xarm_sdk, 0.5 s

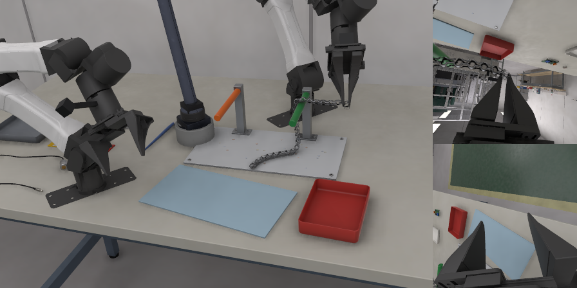R 263 -265 1006, 67 9 -74, -36 -83 -43, 75. L 310 229 996, 62 -45 -64, 60 80 2, 9. Camera 1064 -458 1464, -79 38 -48, 48 87 -9
right.set_servo_cartesian([263.4, -264.9, 1005.6, -149.7, -31.3, -40.6])
right.set_gripper_position(850)
left.set_servo_cartesian([309.8, 228.5, 996.2, 178.5, 49.9, 141.8])
left.set_gripper_position(108)

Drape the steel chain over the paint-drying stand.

right.set_servo_cartesian([263.3, -265.0, 1005.6, -149.7, -31.3, -40.6])
left.set_servo_cartesian([309.3, 224.6, 901.3, 178.2, 50.2, 130.5])
left.set_gripper_position(51)
